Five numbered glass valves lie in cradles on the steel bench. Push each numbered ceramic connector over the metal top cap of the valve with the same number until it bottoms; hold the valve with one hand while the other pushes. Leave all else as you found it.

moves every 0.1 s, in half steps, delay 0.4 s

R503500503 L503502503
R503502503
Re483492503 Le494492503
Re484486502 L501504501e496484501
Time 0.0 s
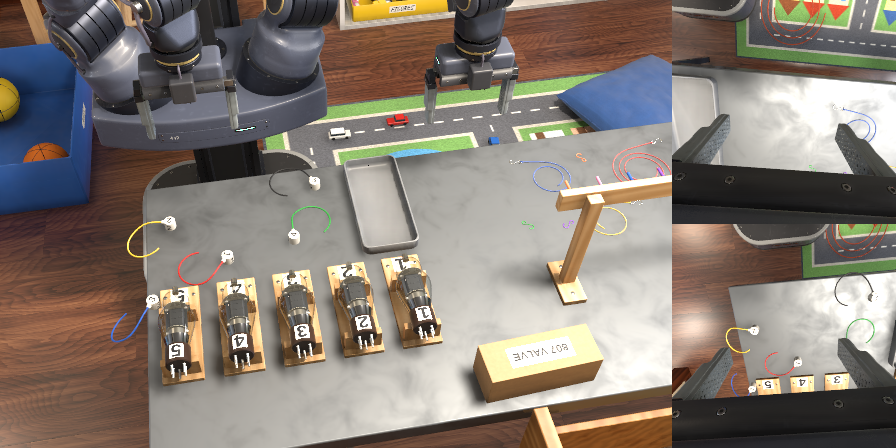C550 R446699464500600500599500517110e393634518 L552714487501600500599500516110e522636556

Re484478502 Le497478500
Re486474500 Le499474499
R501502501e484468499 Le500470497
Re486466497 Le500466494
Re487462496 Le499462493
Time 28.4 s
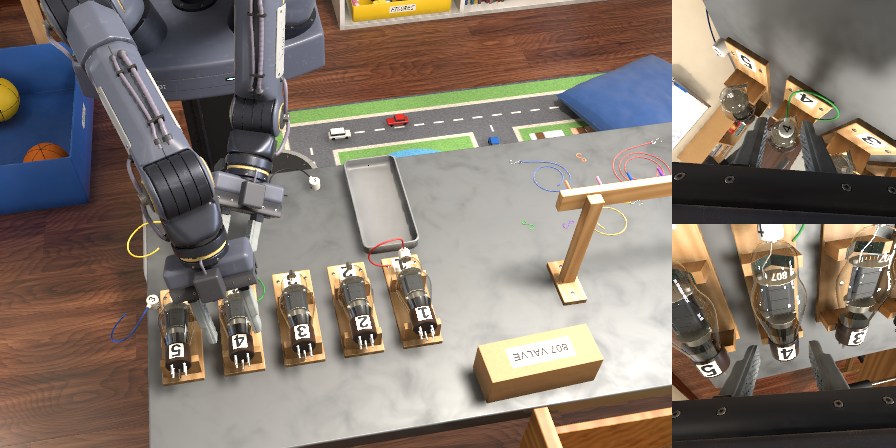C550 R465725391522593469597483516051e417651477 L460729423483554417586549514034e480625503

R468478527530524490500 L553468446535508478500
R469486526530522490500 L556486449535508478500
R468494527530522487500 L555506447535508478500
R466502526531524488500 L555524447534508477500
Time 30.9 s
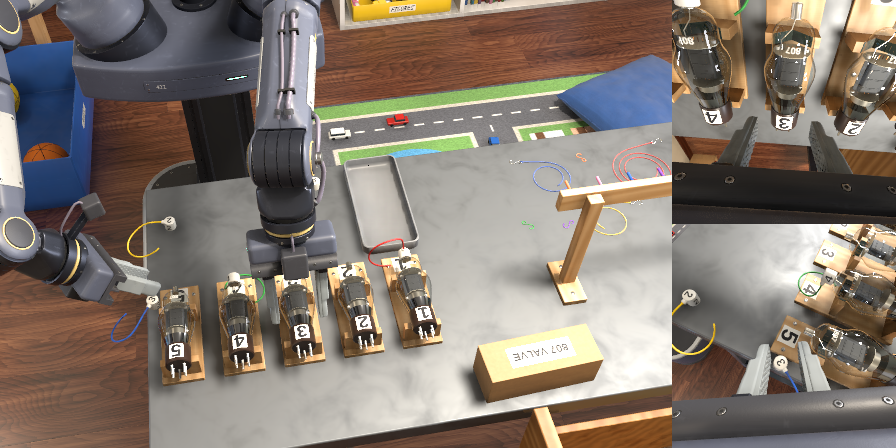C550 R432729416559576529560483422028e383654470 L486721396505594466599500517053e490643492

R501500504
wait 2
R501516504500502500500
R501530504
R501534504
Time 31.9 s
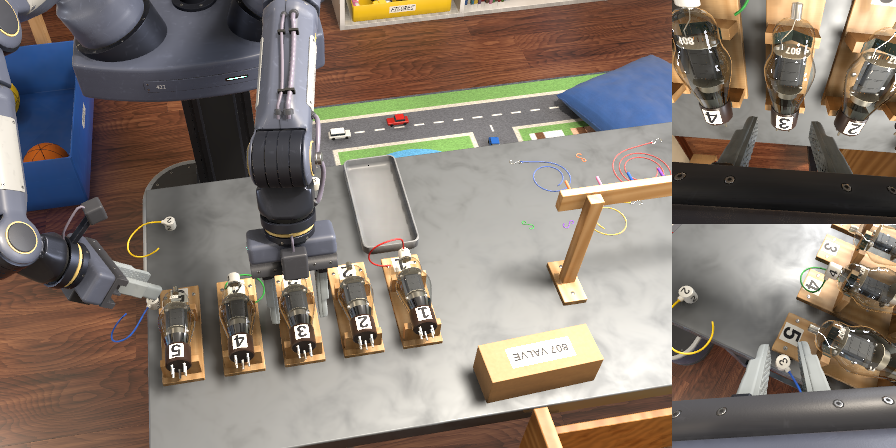C550 R431733416559575528559483421028e383655470 L486721396506594466599500517053e490643492

R503516503
hold
R500504503
hold
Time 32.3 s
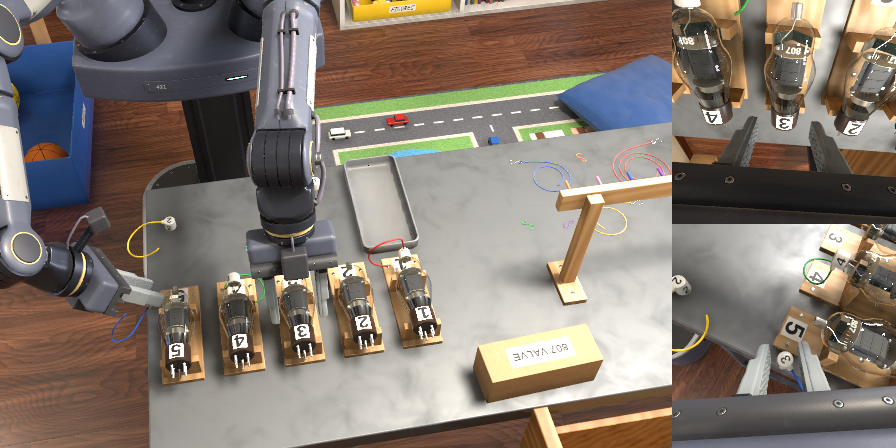C550 R432737416560575528559482422028e383658469 L486721396506594466599500517053e490643492

R501502504500500500472
hold
R503500503
hold
hold
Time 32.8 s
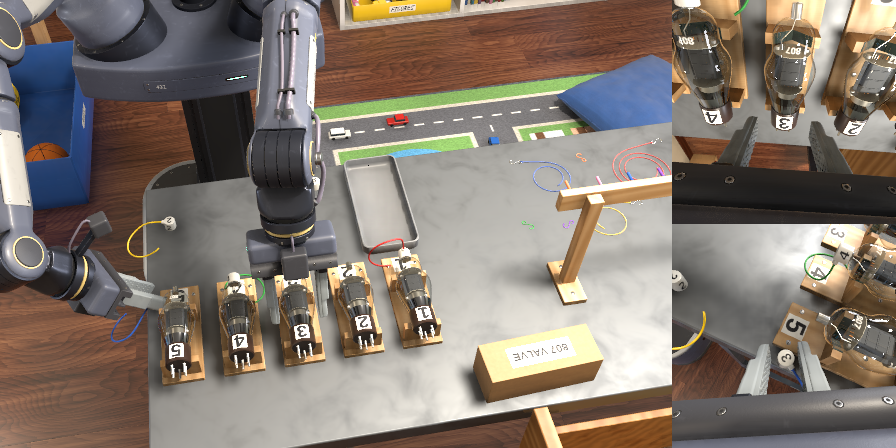C550 R431739416560575528559482422028e383659469 L486721396505594466599500517053e490643492

hold
hold
hold
R501482507 L503514500
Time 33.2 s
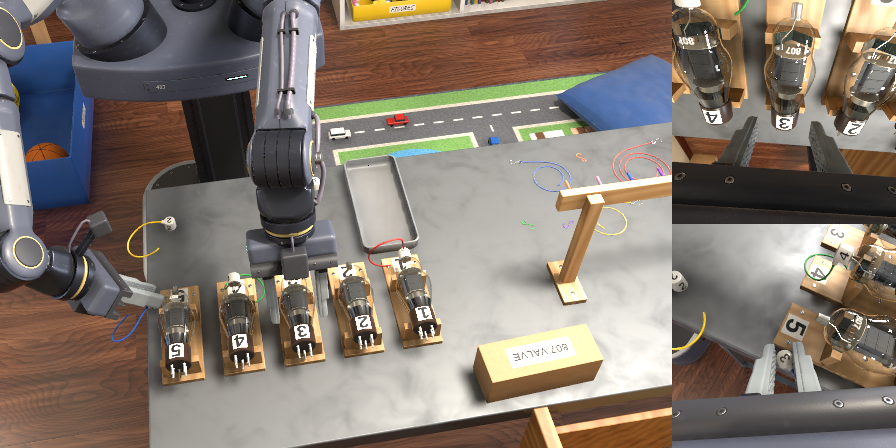C550 R432739416560575528559482421017e383659469 L486721396506594466599500517053e490643492

R503464511499500501500 L504528496
R511446520489498503500 L504536493
R523446528479494504500e473424530 L504536493501502499500
R531460531469492506500e479422533 L503530494
R536480529465492507500 L503522497500500500460
R538490529463492509500 L503514500499500501460
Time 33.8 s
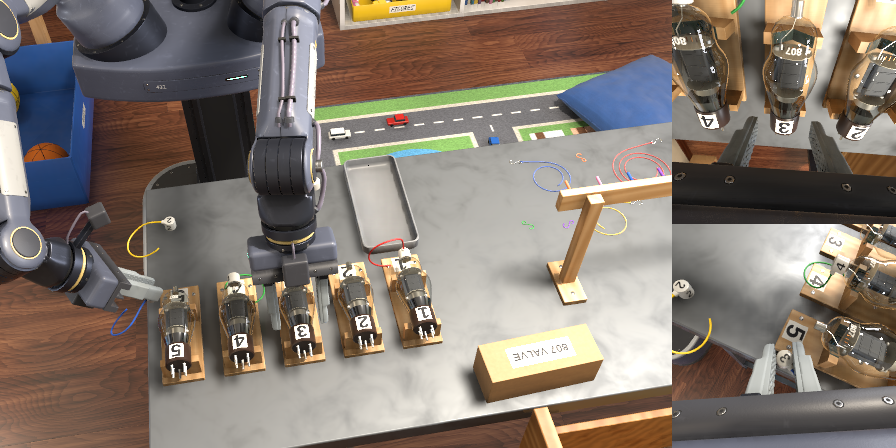C550 R432734418559576527559482422017e382656470 L487725395506594466599500517053e490645491

R540492528463492509500 L501504501499500501460
R540494525462490507500
R540494519462492507500 L501500504
R540496517462492507500 L501502504500500500460
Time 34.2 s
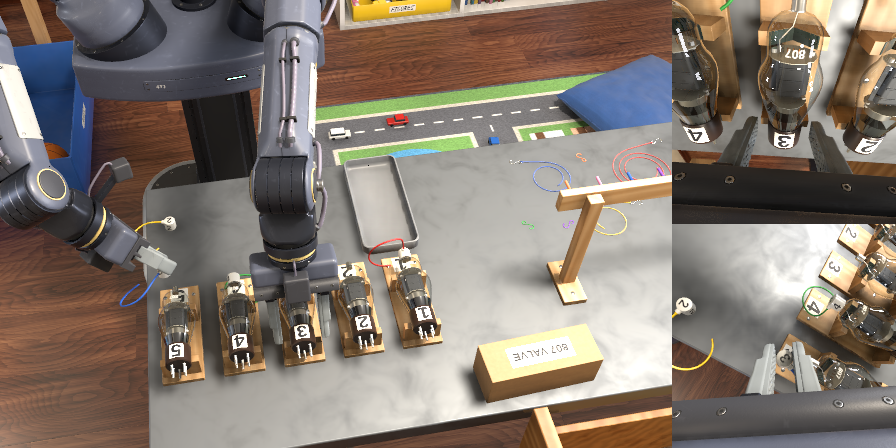C550 R438727423555582513564468430017e381639477 L487730393506594467599500516053e489651488

R543498514462492507500
R543500511463490509500
R542500505463492509500
R544500504462492507500
